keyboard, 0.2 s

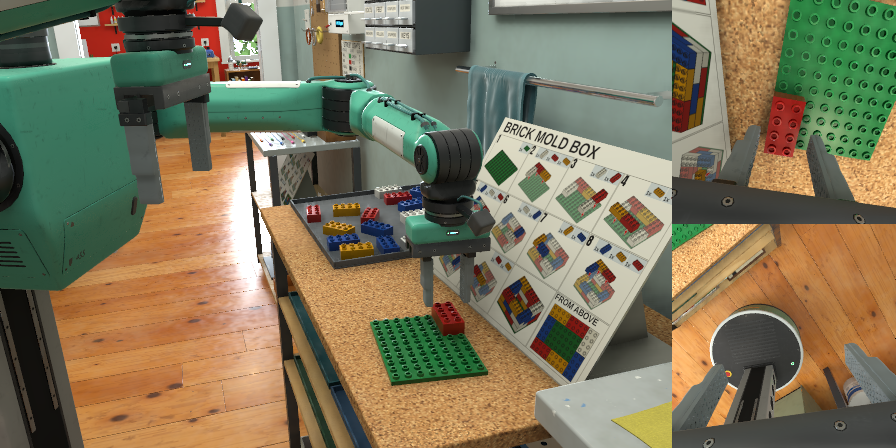R -167 145 584, 0 100 0, -18 0 -98, 110. L 144 397 789, 0 100 0, -99 1 -13, 44. Base. Camera 451, -2 33 94, 100 5 0

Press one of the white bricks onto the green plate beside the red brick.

L> a7 r16 w17 q4
